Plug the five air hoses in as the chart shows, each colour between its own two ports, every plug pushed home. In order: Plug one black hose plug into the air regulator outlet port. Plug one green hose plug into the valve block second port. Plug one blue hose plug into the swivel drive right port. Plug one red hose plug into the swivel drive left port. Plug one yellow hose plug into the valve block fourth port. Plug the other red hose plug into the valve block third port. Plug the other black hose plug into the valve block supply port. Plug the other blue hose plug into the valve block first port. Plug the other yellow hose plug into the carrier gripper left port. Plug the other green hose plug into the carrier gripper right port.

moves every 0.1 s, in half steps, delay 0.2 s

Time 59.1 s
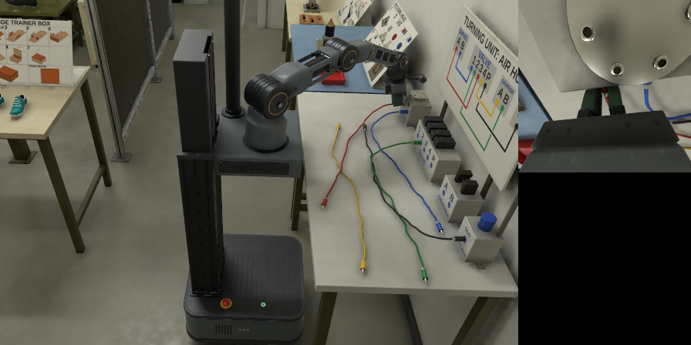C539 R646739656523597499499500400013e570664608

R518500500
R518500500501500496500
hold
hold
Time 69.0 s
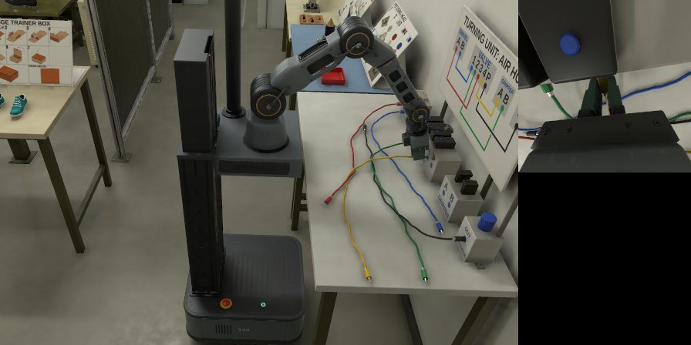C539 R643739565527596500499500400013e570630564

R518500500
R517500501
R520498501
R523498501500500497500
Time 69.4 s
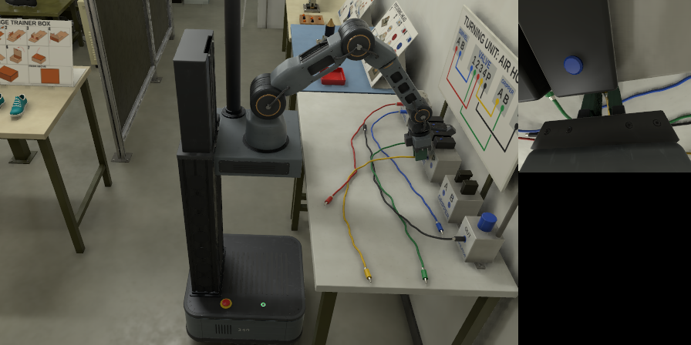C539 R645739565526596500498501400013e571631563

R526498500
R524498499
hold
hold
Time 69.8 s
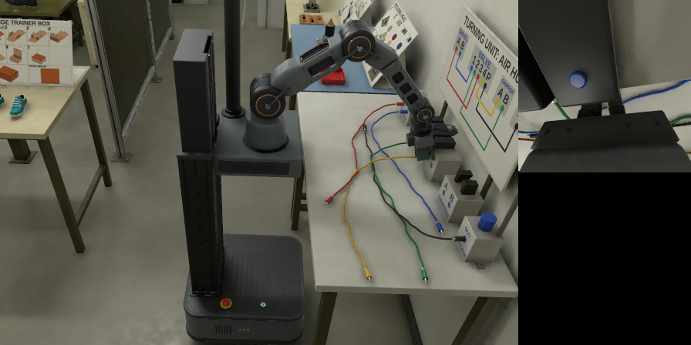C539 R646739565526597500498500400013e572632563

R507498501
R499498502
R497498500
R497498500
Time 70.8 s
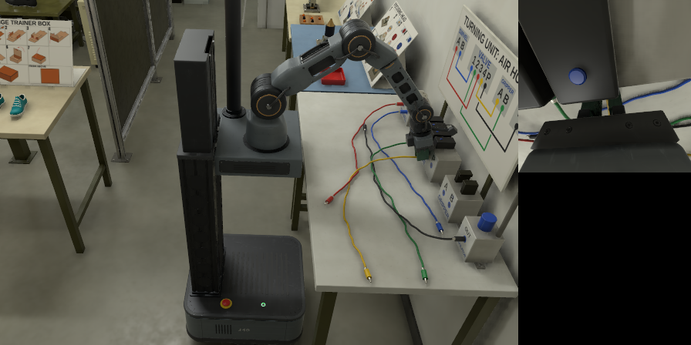C539 R646739565527596500498500400013e571631563

hold
hold
R497490500
R493472499
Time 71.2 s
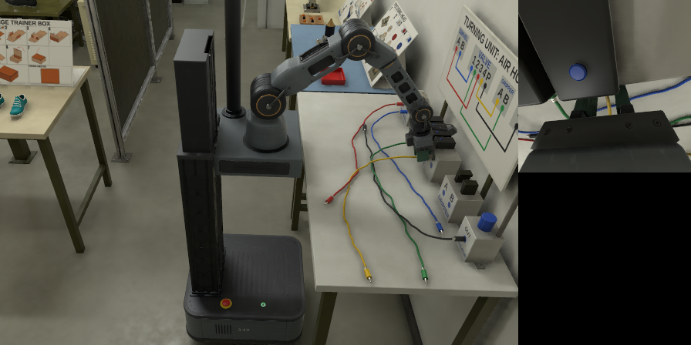C539 R646738565527596500498500400028e571631563

R483456496500506500500
R472448490500514500500
R461460484500522500500
R457482477500532500500
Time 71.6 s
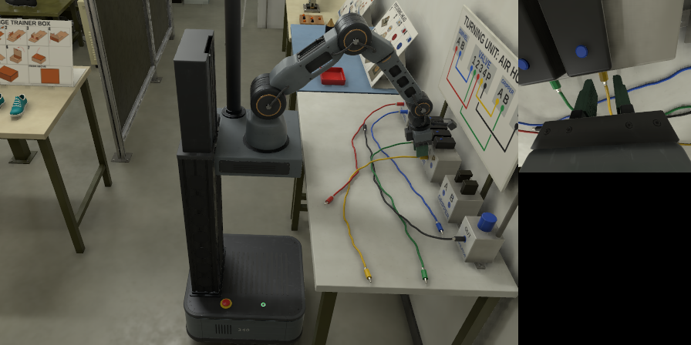C539 R644733564527596499496500400028e567627563

R455496476500536500500
R455500476500536500500
R453500475500536500500
R455500473499536502500
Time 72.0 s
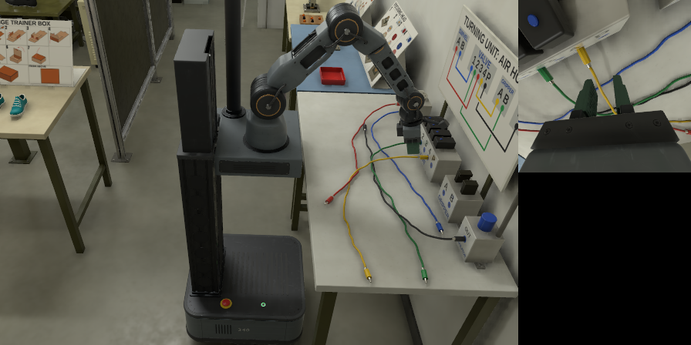C539 R634727559527596493471501404028e560620563

R455500473500536503500
R453500475500536500500
R453500475500536500500
R453500475500536500500
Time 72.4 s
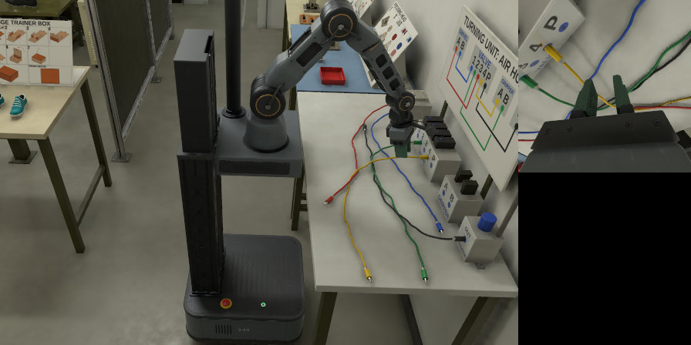C539 R624727553523596486446500416028e556616562

R453500475500536500500
R453500475500536500500
R452500476499538502500
R454500478499536502500
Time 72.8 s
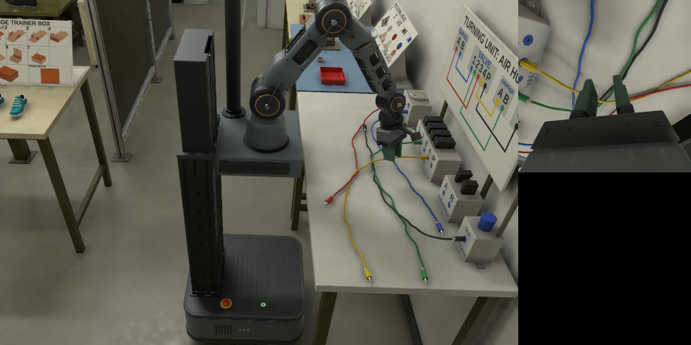C539 R613727548519596480425501434028e551613560

R455500476500536500500
R453500475500536500500
R451500475500536500500
R452500476500536500500
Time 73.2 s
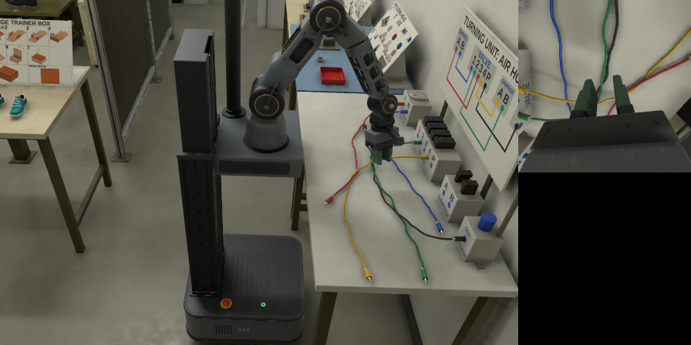C539 R603727542512596475409501458028e547611559

R455500476500536500500
R452500476500536503500
R452500476500536503500
R454500478500536500500
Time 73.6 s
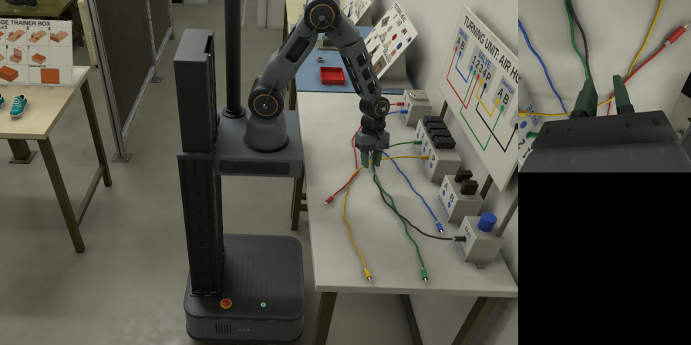C539 R592727537505596473401500484028e543609557

R452500476500536500500
R452500476500536500500
R454500478500536500500
R454500478499536502500
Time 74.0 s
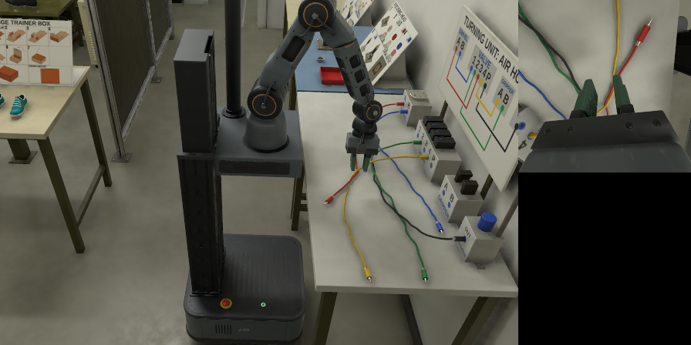C539 R582727531497596473401500512028e539607555

R454500478499536502500
R451500478500536500500
R457510480500534500500
R466526485500534500500
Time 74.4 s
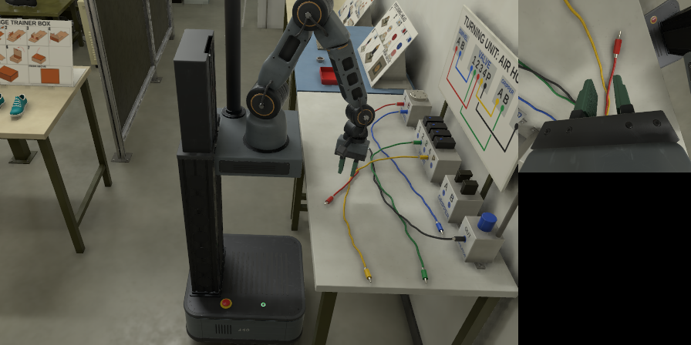C539 R571727526489596475408500539028e536606553

R478538489500528500500
R489542494500518500500
R496532499500512500500
hold
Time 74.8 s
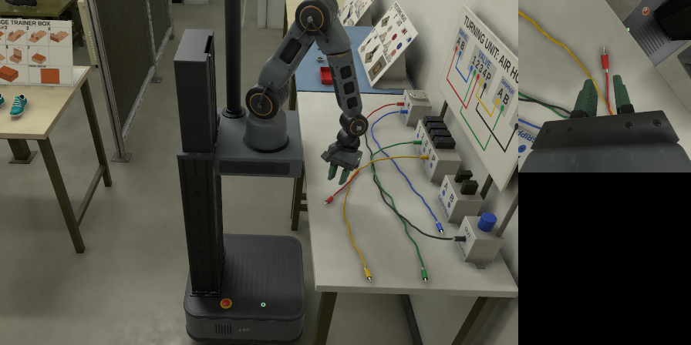C539 R565734523484596478420500559028e538608549

hold
hold
hold
R495514493
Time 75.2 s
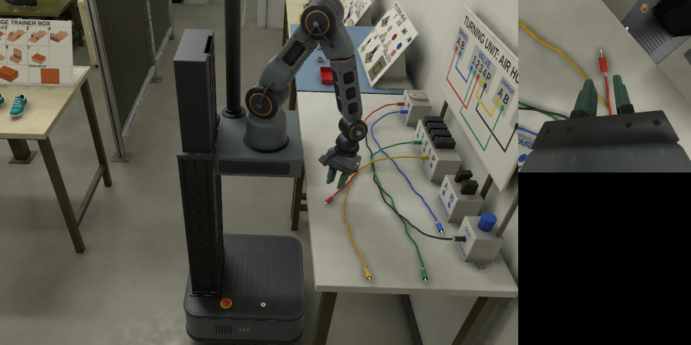C539 R564736523483596479422500562028e542610547

R490528487499500502500
R490540484
R493546486
R495542493
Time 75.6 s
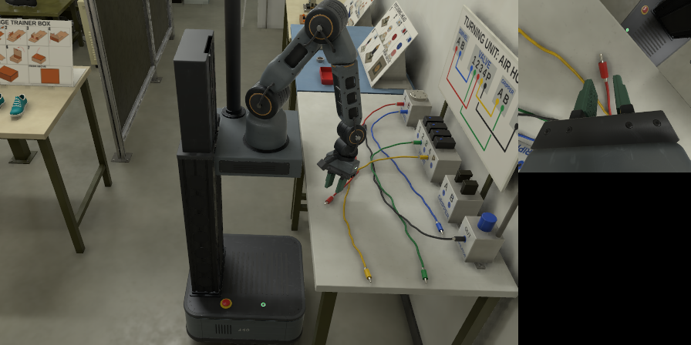C539 R563741521482596479422500562028e545612545

R497532497
R500516500
hold
hold
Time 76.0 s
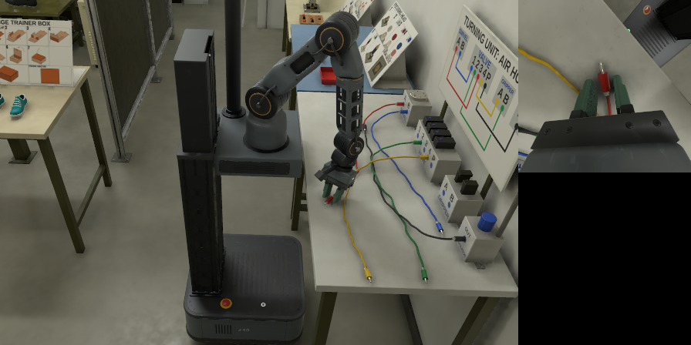C539 R562749520482596479422499562028e552618540

R500498500500500500472
hold
hold
hold
hold
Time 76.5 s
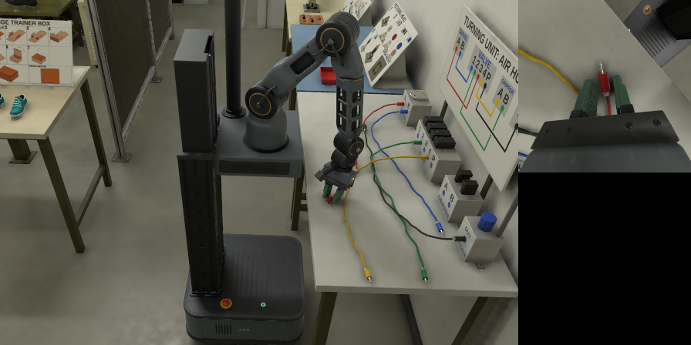C539 R562749520482596479422499562028e553618540

hold
hold
hold
R500480500
R500456500
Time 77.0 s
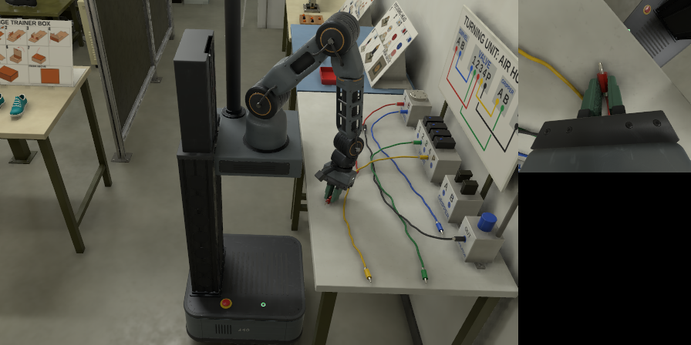C539 R562749520482596479422499562013e553618540

R505432504500496500500
R511418509500488500500
R524432518500476500500
R535460526499468502500
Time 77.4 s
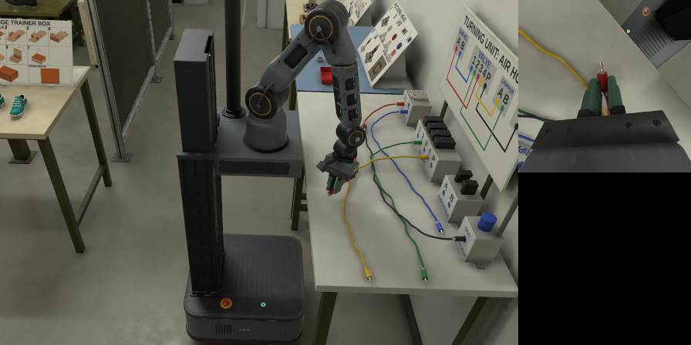C539 R563737520483596478420500560013e545612544

R543484530500464503500
R541496531502464501500
R540500530501464498500
R540502530501464498500
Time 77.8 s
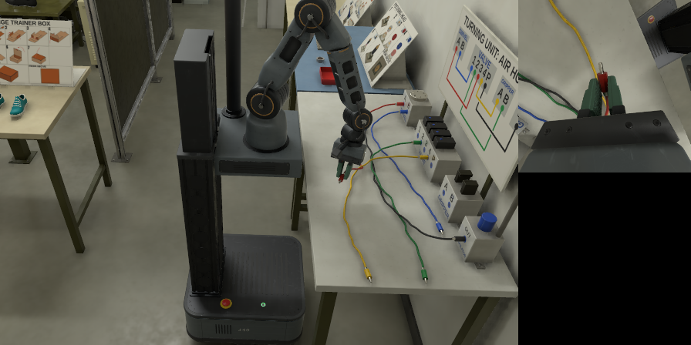C539 R571730526488596474408499539013e537607552

R540502530500462500500
R540500530500462500500
R540500530501464498500
R540500530501464498500
